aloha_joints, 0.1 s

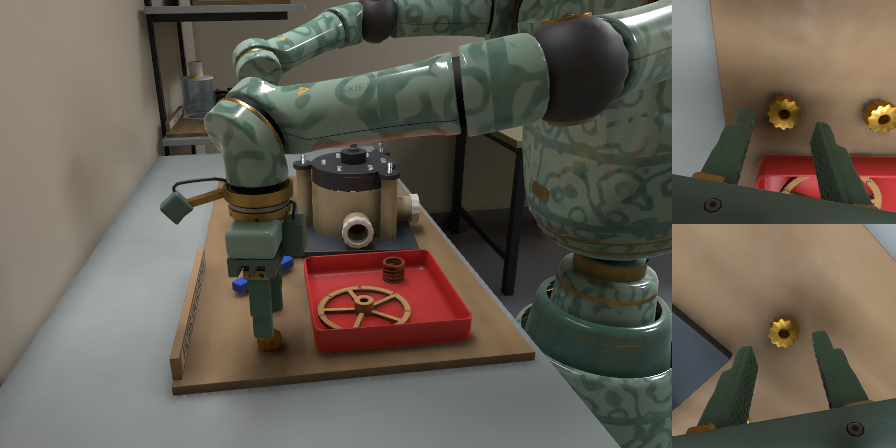R joints 103 13 -112 53 -101 89 -42, 639 -134 69, 0 0 -100, 81 -58 0, 44. L joints 95 35 -95 54 120 -96 36, 637 331 57, -1 -1 -100, -21 -98 1, 44. Torso joints 252. Base. Camera 622 858 372, -11 -92 -37, -99 12 -2
[1.659, 0.617, -1.662, 0.951, 2.102, -1.668, 0.629, 0.40, 1.802, 0.222, -1.949, 0.927, -1.769, 1.547, -0.738, 0.40, 0.252, 0.000, 0.000, 0.000]

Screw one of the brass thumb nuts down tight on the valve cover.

[1.618, 0.605, -1.656, 0.927, 2.070, -1.624, 0.601, 0.40, 1.803, 0.222, -1.949, 0.928, -1.769, 1.547, -0.737, 0.40, 0.252, 0.000, 0.000, 0.000]
